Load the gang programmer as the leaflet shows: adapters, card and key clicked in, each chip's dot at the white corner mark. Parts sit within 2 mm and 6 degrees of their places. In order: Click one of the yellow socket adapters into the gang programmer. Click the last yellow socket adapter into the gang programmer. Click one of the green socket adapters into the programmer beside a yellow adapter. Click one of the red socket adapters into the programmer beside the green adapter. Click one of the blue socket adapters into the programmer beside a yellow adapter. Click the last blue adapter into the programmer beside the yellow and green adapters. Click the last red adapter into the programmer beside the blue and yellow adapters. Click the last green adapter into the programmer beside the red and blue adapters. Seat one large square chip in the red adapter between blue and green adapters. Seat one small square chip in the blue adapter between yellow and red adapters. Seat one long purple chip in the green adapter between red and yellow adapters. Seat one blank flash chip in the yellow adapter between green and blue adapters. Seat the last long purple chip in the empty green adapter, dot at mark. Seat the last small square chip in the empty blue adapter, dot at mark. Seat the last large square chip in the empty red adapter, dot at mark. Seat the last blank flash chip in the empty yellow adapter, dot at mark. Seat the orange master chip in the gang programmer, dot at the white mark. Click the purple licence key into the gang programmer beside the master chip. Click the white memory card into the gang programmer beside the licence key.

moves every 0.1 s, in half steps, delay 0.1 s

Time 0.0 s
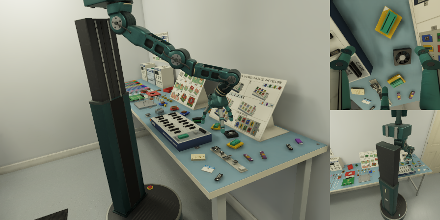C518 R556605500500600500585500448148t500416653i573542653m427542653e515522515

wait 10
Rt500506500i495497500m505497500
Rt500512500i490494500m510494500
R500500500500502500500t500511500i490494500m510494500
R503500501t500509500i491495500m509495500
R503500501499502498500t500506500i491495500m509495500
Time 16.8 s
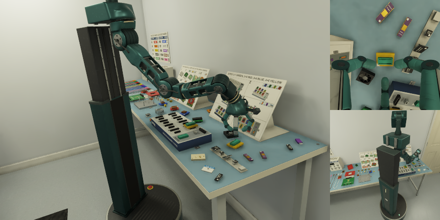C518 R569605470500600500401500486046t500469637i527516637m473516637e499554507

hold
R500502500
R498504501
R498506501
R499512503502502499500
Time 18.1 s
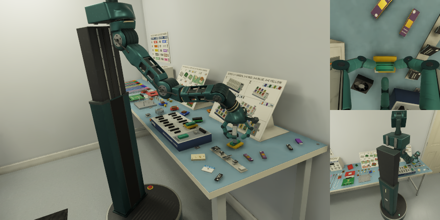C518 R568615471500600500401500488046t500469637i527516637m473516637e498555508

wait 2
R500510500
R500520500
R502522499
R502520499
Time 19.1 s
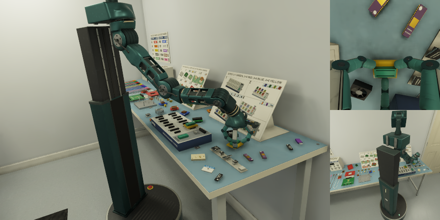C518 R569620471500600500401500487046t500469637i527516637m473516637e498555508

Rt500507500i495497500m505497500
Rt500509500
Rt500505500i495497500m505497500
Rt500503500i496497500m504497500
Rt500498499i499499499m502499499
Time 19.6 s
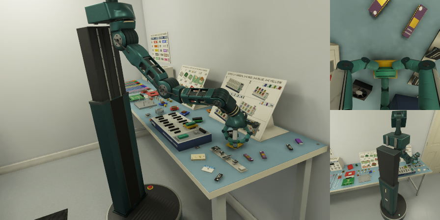C518 R569620471500600500401500487034t500476637i522513637m478513637e499555508

Rt500500498i497498497m503498497
hold
Rt500503499i497498498m504498498
Rt500502500i497498499
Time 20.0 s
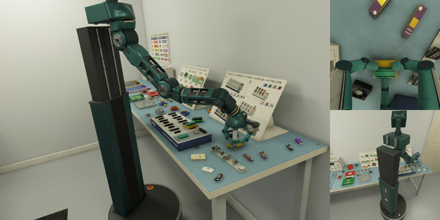C518 R569620471500600500401500487032t500475635i521512636m479512636e499555508

hold
hold
hold
R500488500
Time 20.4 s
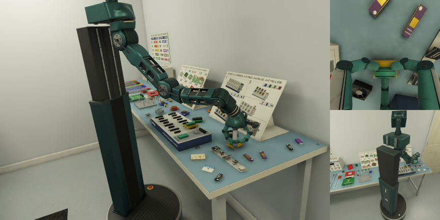C518 R569620471500600500401500488031t500476636i520512636m479512636e498555508

R501470502
R505446513500498500500
R511426532500494500500
R522428569500490500500
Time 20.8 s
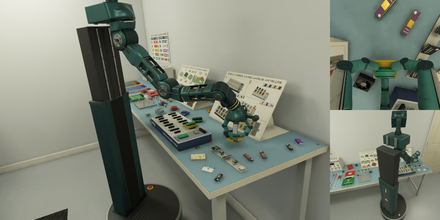C518 R570611473500600500401500486031t500476636i520512636m479512636e498556508

R528442605501486502500
R524454625499482503500
R517462629499482503500
R509468628501484502500
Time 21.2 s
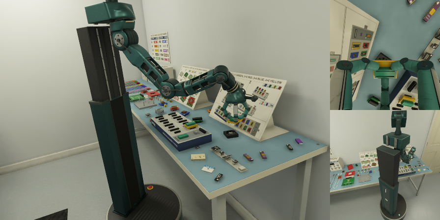C518 R575599496500600499403500475031t500476636i520512636m479512636e501558518

R500472621501486502500
R492476611501486502500
R488480599502488499500
R485484590502490499500
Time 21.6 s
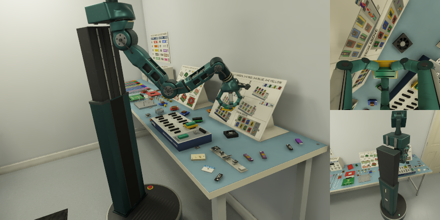C518 R575593522499600499407499464031t500476636i520512636m479512636e501561530

R483484584500490500500
R480484581501490502500
R476486578503490501500
R471488576502490499500
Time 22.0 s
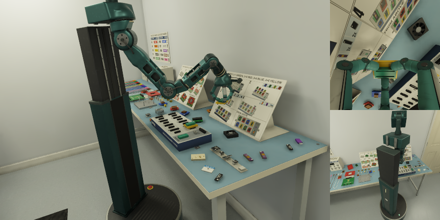C518 R571589540499600499410499457031t500476636i520512636m479512636e499564538

R470488572502492499500
R473488562500492500500
R477492548500494500500
R485494529503496501500
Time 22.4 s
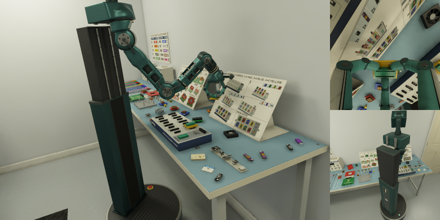C518 R565587555500600499412500452031t500476636i520512636m479512636e496566545

R493498511
R499500503
hold
hold
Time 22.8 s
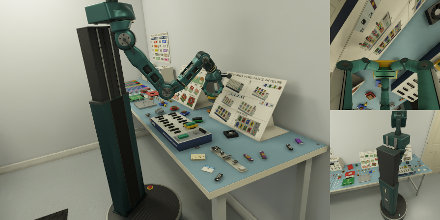C518 R564587558500600500413500451031t500476636i520512636m479512636e495567546

B497500497
B490500488
B479500475
R496496499 B468501462
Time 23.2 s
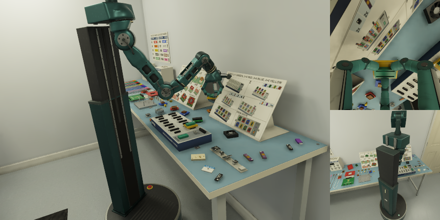C518 R562587556499600500412500453031t500476636i520512636m479512636e493567546

B459502450
B451503441
R496498501 B444503435
B440504431
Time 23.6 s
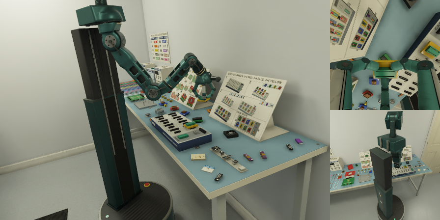C518 R545586547500600500405500468031t500476636i520512636m479512636e478567547

B438504427
B436504426
B438504428
B442504431
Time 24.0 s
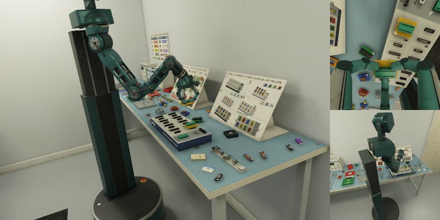C518 R518586539500600500401500489031t500476636i520512636m479512636e453567554

B447504438
B454503447
B462502458
B472501469
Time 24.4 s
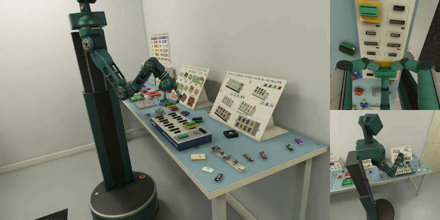C518 R495586537500600500400500508031t500476636i520512636m479512636e434567564

R504502499 B482501480
hold
hold
hold
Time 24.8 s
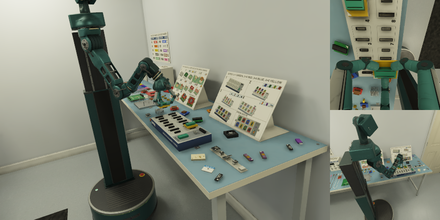C518 R490586538500600500401500513031t500476636i520512636m479512636e427567570

hold
R499498503
hold
hold
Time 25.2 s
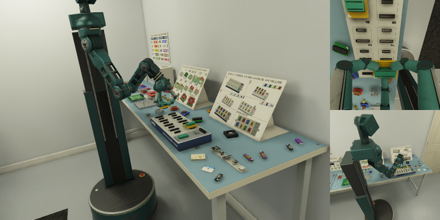C518 R490586538500600500401500513031t500476636i520512636m479512636e428567569

hold
hold
hold
R498502501
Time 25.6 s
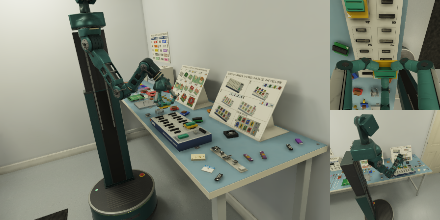C518 R490587537500600500401500513031t500476636i520512636m479512636e428567569

R499508503
R497520503
R496538501500502500500
R496554501
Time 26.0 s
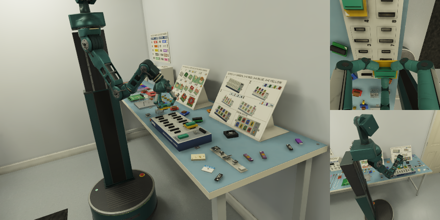C518 R490590538500600500401500513031t500476636i520512636m479512636e427568570

R496560501
R497560503
R497548503
R498532501
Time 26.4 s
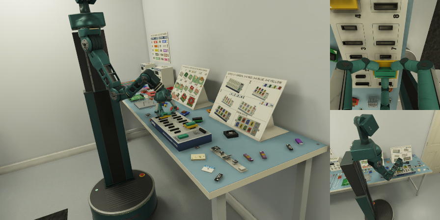C518 R489603538500600501401499514031t500476636i520512636m479512636e422571573

hold
R500504500
hold
hold
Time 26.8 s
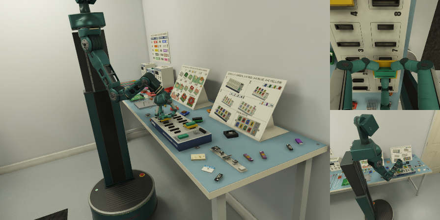C518 R489606538500600500401500514031t500476636i520512636m479512636e420572574

hold
R499500498
R499502498
R499504498
R500504500
R500504500
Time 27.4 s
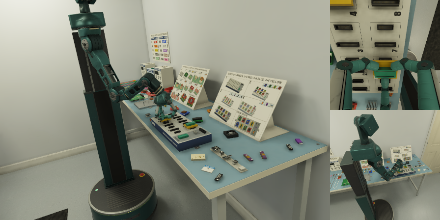C518 R489606538500600500401500514031t500476636i520512636m479512636e420572574

R500506500
R500506500
R501506502
R501508502
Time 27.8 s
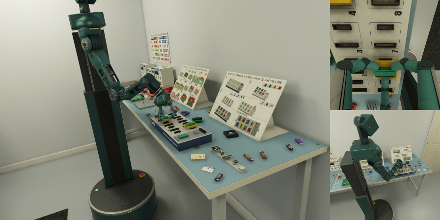C518 R489607538500600500401500514031t500476636i520512636m479512636e420572575

R498510501
R498514501
R497518499
R499522498
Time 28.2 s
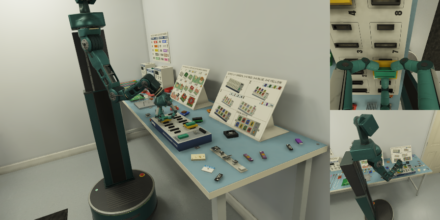C518 R489608538501600500401501514031t500476635i520512635m479512635e419572575

R499526498
R500530500
R501534502
R501534502
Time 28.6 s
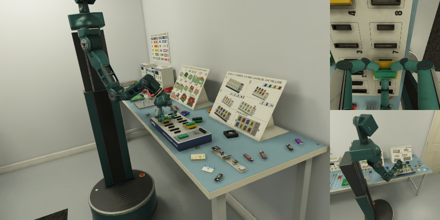C518 R489608538502600500401502514030t500477634i520511635m479512634e419572575

R499536503
R501536502
R498532501
hold
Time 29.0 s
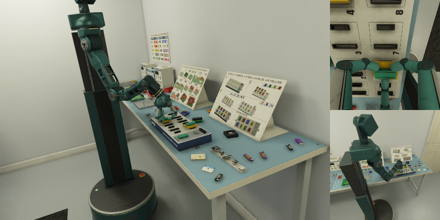C518 R489609538501600500401501514030t500477634i519511634m478512634e419572575

hold
R498522501
R498512501
R498502501
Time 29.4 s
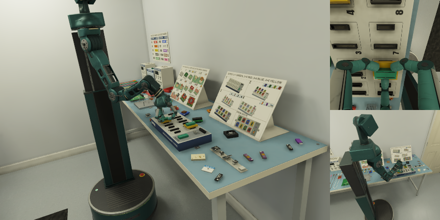C518 R489609538501600500401501514030t500477634i519511634m478512634e419572575

R498494501
R498494501t500499501i500500501m502499500
Rt500496501i503502501m499501500
Rt500494501i506503501m497502500
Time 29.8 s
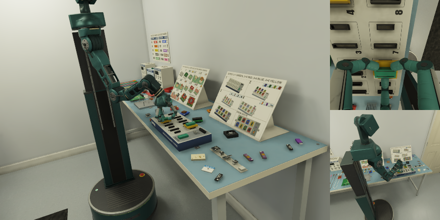C518 R489609538500600500401500514031t500476636i520511636m478513636e419572575

R500498500i506503500m496502500
hold
hold
hold
hold
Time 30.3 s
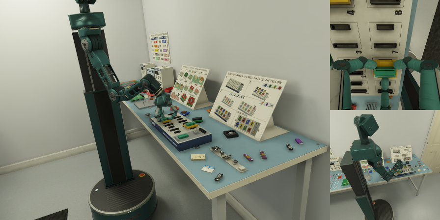C518 R489608538500600500401500514043t500471637i526515636m474515636e419572575

hold
R500488500
R502476499t500498500i501501500m499501500
R513468500500494500500
R527470499501486502500
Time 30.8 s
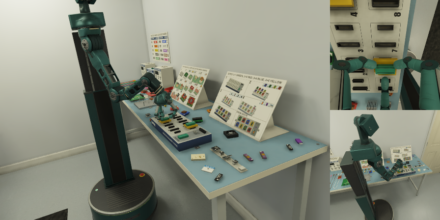C518 R489605538500600500401500513044t500470637i526515636m474515637e420572574

R551480499499476503500
R572488500499466503500
R580494504500462500500
R575498508501464497500
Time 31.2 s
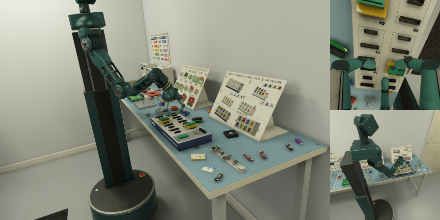C518 R502601538498600500400498492046t500469637i527516636m473516637e430566570

R554502509501474497500
R534500505501484497500
R516500503501492497500
hold
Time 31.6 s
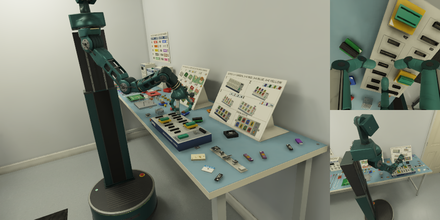C518 R512601539499600500403499475046t500469637i527516636m473516637e439558566

hold
hold
R500500500 B502500505
B509500518
B519501535
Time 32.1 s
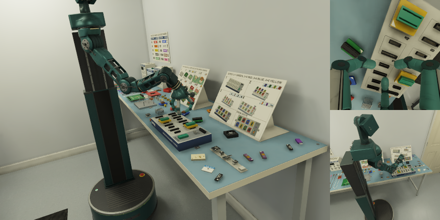C518 R513601540500600500403500474046t500469637i527516636m473516637e440558566

R504504499500498500500 B527501547
B530501549
B530501550
R501498502 B527501546
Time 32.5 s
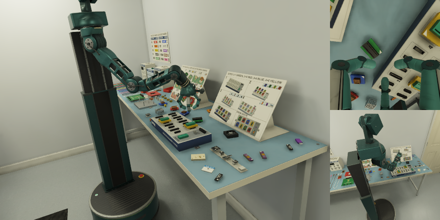C518 R527601551500600500409500459046t500469637i527516636m473516637e451558566

R498496505 B520500534
R497498503 B510500517
R496498499
hold
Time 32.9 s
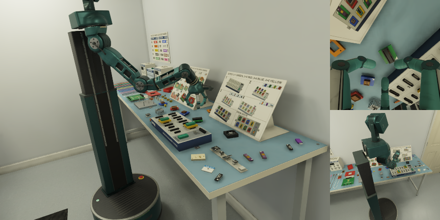C518 R538601559499600500414500449046t500469637i527516636m473516637e460558566

hold
hold
hold
hold
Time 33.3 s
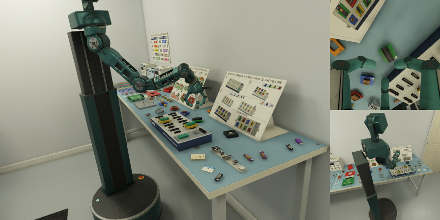C518 R537601559500600500414500449046t500469637i527516636m473516637e460558566

hold
hold
hold
hold
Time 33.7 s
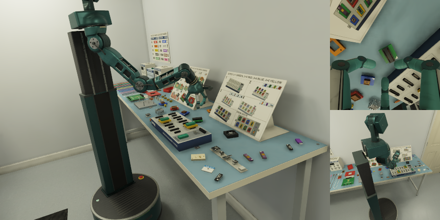C518 R537601559500600500414500449046t500469637i527516636m473516637e460558566

R499504498
R499510496500502500500
R498524494
R498536494500502500500
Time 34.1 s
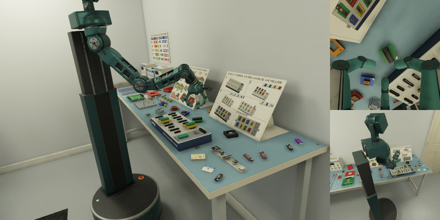C518 R537602559500600500414500450046t500469637i527516636m473516637e459558566

R499544496
R499546496499502498500
R497540499
R497528499
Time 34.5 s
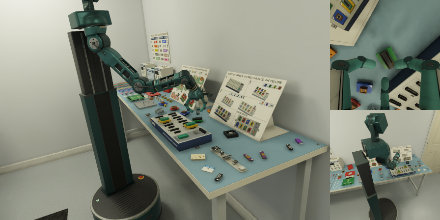C518 R537611558500600500413500451046t500469637i527516636m473516637e458560566

R500514500
hold
hold
R500498500
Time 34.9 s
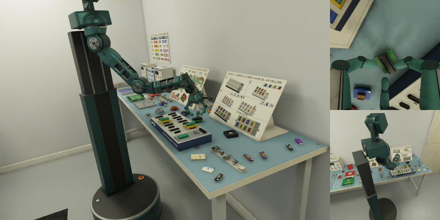C518 R537615558500600500413500451046t500469637i527516636m473516637e457560566

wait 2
R500510500
R499518498
R499522498
R497520499
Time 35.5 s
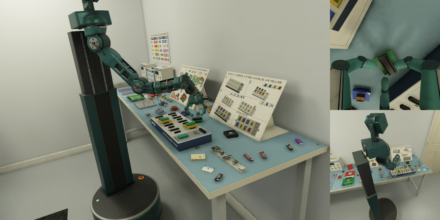C518 R537617558500600500413500451046t500469637i527516636m473516637e457560566

R498512501
R500504500
hold
Rt500501500i498499500m503499500
